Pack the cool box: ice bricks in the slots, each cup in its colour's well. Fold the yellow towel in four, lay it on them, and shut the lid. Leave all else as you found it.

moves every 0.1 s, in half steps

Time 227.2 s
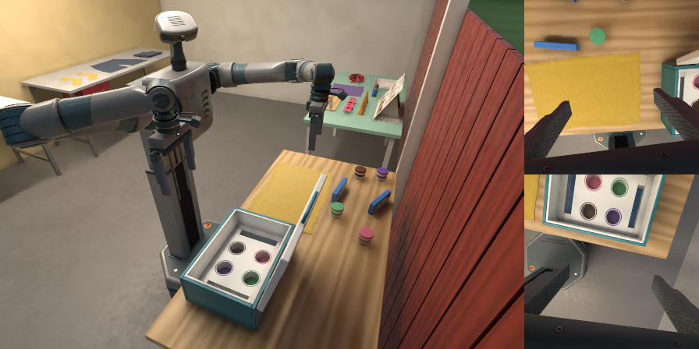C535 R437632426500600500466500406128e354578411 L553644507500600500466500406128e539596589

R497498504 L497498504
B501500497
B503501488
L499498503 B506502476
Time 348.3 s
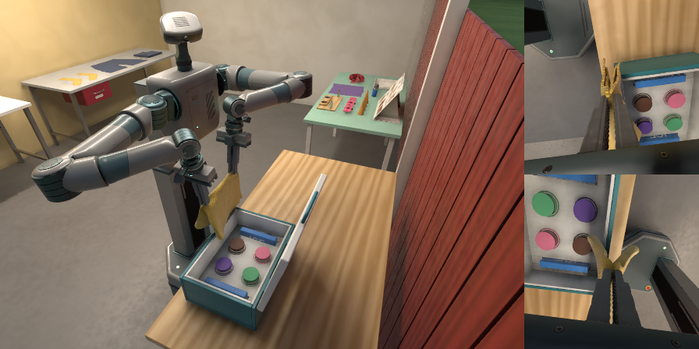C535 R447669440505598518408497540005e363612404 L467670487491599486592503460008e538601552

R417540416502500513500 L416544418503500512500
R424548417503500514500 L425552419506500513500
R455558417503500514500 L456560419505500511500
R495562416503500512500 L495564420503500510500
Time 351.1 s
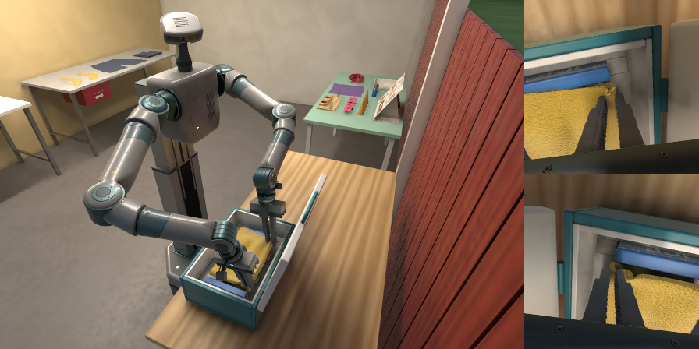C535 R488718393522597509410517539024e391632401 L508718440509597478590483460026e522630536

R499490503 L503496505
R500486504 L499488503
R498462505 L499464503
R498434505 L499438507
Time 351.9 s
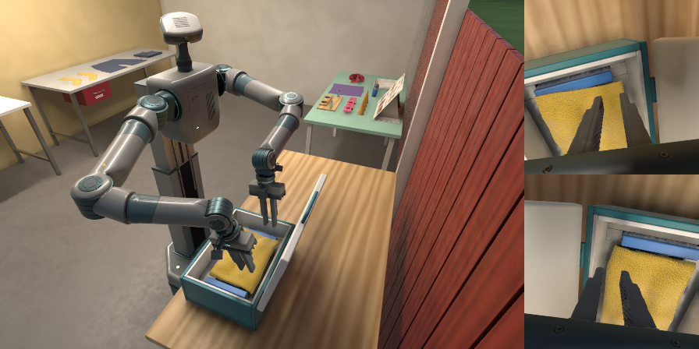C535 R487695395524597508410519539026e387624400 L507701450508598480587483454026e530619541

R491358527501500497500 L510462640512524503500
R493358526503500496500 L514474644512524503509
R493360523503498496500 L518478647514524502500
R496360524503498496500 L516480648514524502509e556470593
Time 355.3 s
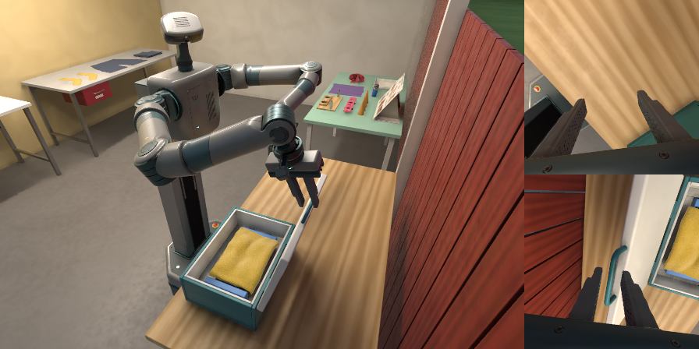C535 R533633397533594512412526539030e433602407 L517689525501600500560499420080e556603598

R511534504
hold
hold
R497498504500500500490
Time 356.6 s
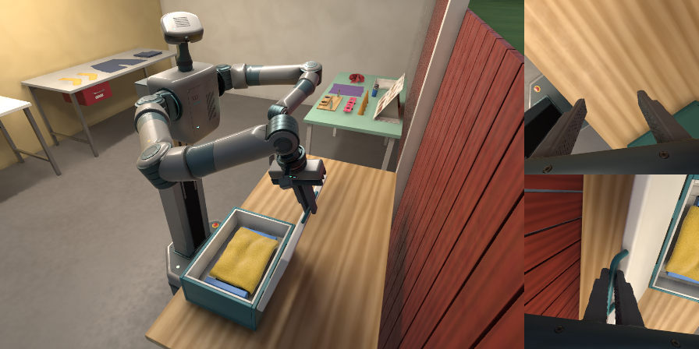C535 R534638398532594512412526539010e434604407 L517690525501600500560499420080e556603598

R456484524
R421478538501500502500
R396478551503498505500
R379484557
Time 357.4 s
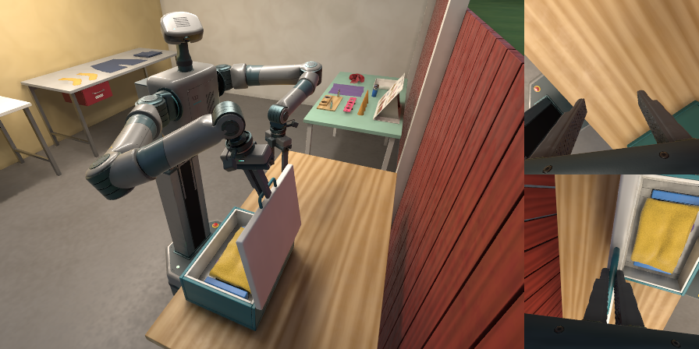C535 R500636412531594513411524539010e404607400 L517690525501600500560499420080e556603598

R371536560504500509500e388508499
R375546558
R379556557503500507500
R382566555503500507500
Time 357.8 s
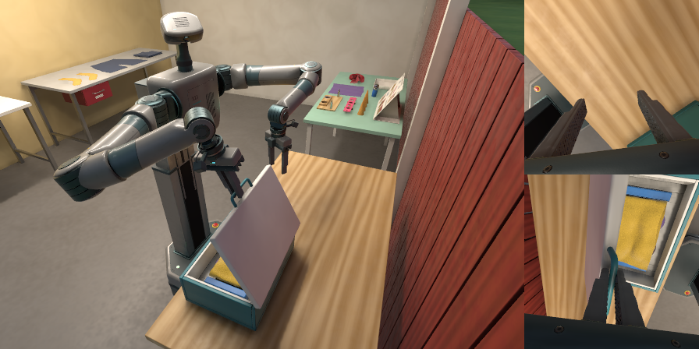C535 R481643420529595513411522539010e383609400 L517690525501600500560499420080e556603598

R388576552503500507500
R393584550506500508500
R398592547507500510500
R406600545507500514500
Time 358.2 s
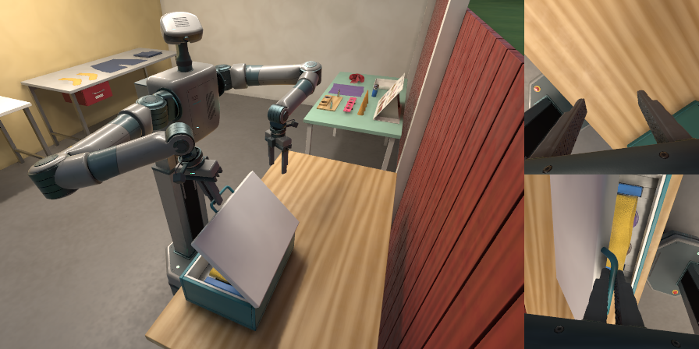C535 R461659429525596516410517539010e364610404 L517689525501600500560499420080e556603598

R414608542508502516500
R423614538508502516500
R432620533508502516500
R441622529507502514500
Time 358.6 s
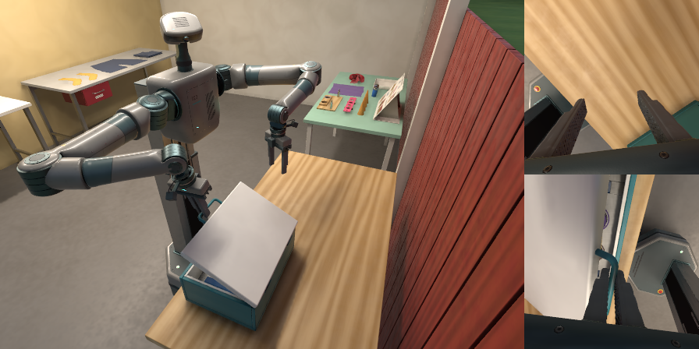C535 R448678435517597519408508539010e354611407 L517689525501600500560499420080e556603598

R450624524507502514500
R461616521507502514500
R472602516508502512500
R481584511507502510500
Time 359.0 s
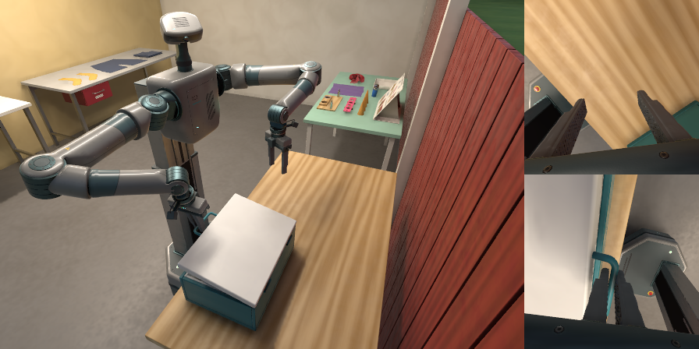C535 R442698438509597522408500539010e354613408 L517690525501600500560499420080e556603598

R488566508505502506500
R492548506503502505500
R495534504503502505500
R497524504
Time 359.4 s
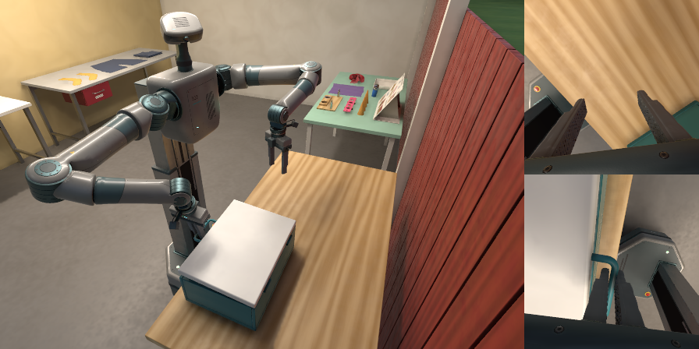C535 R440707439507597524408497539010e356616407 L517690525501600500560499420080e556603598

R499514503
hold
hold
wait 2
R499500503
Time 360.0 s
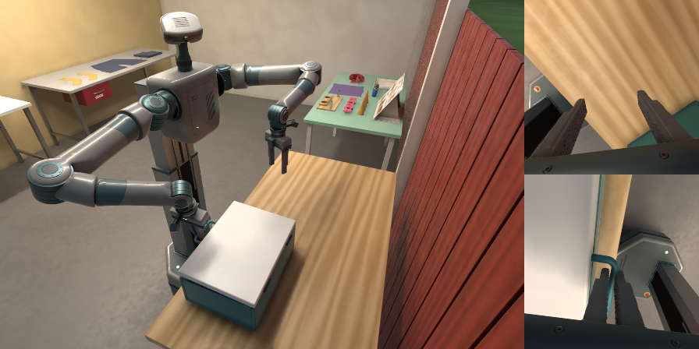C535 R440708439506597524408496539010e357617406 L517689525501600500560499420080e556603598

R499504503501502502500
R499508503
R499508503
R499508503
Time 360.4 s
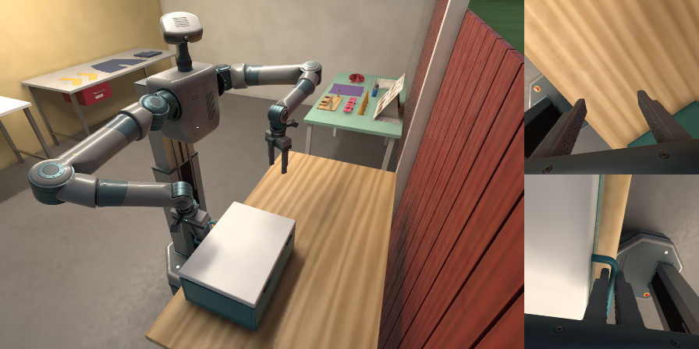C535 R440710439506597524408496539010e357617406 L517690525501600500560499420080e556603598

R501508502
R501510502
R501510502
R501508502
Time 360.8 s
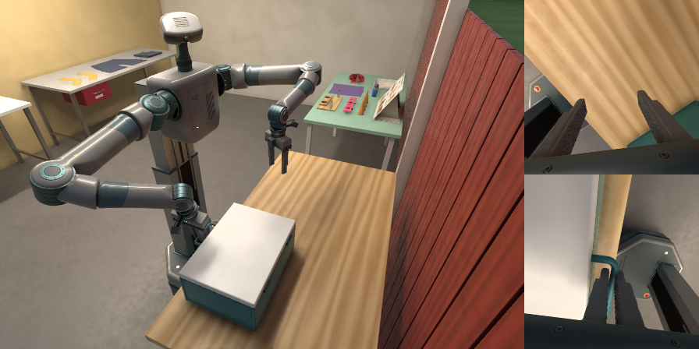C535 R440712439506597524408496539010e358618406 L517689525501600500560499420080e556603598

R499498503500500500512
hold
hold
hold
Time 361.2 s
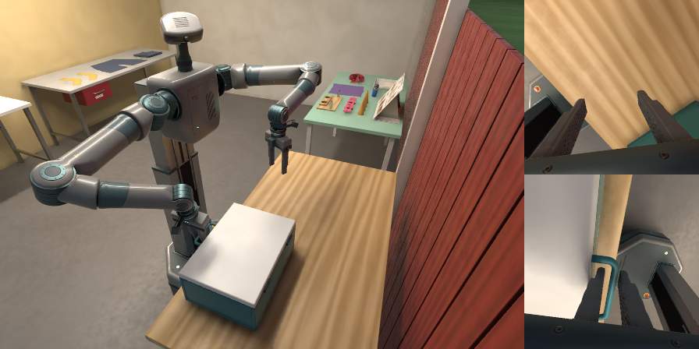C535 R440712439505597524408495539022e358618406 L517690525501600500560499420080e556603598

hold
hold
R498472496
R497446488
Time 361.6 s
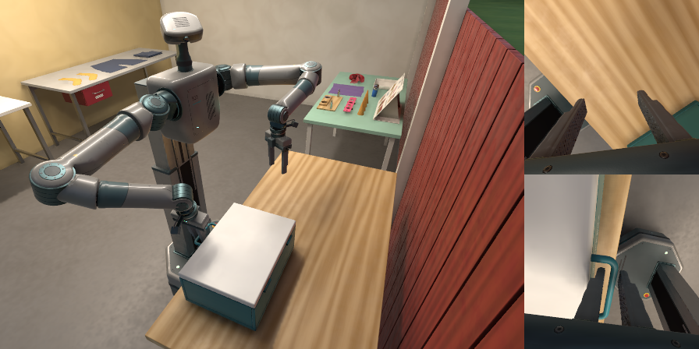C535 R440711439505597524408495539022e358617406 L517689525501600500560499420080e556603598

R495412480
R493392477
R490380474
R488380470500500500512
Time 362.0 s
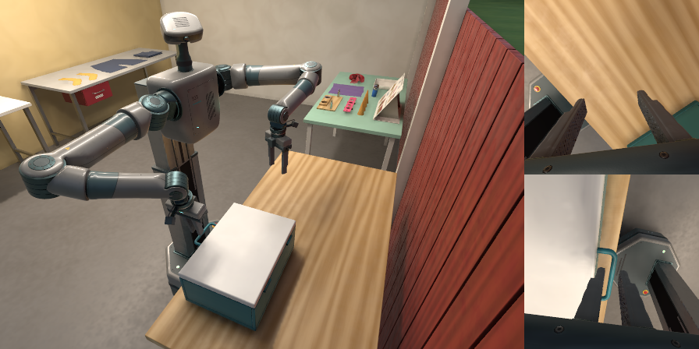C535 R439695434506597524408496540022e353612408 L517690525501600500560499420080e556603598

R483392470
R480410472500500500540
R480428477501500502540
R481442480501500502526
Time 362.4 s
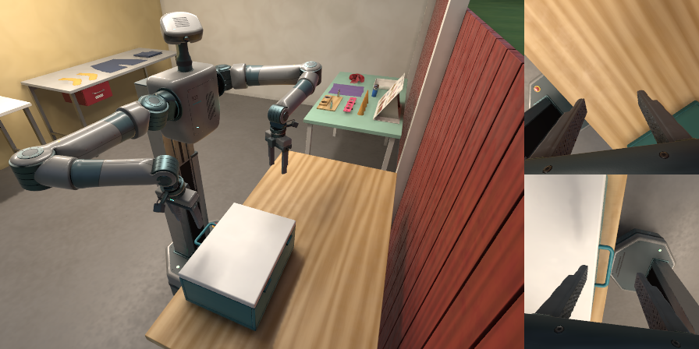C535 R436679429506597524408496540074e347608410 L517690525501600500560499420080e556603598

R489462487
R493480495
hold
hold
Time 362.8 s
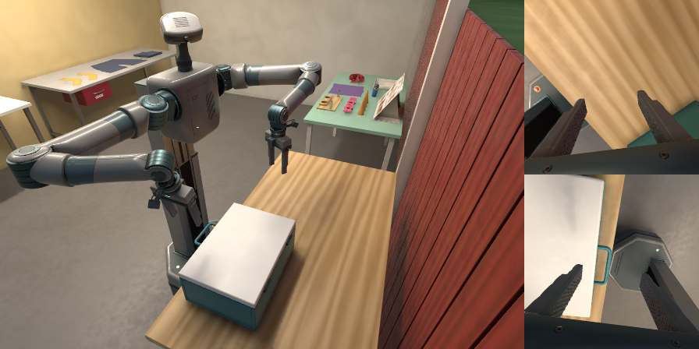C535 R435674427506597524408495540090e346607411 L517690525501600500560499420080e556603598

R499498503
hold
hold
hold
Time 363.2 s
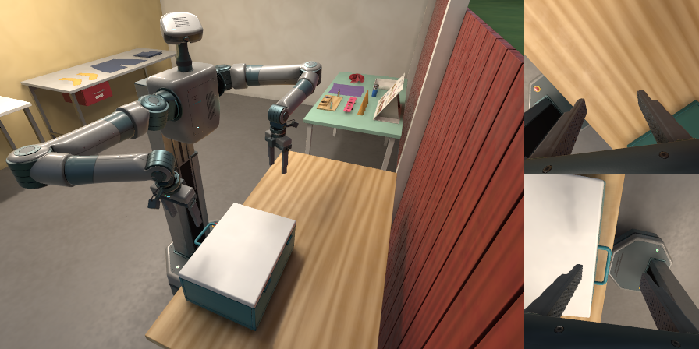C535 R435674427505597524408495540090e346607411 L517690525501600500560499420080e556603598

hold
hold
hold
hold
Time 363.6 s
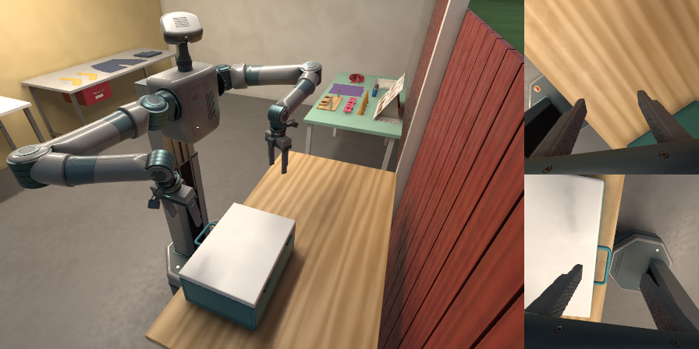C535 R435674427505597524408495540090e346607411 L517690525501600500560499420080e556603598

done
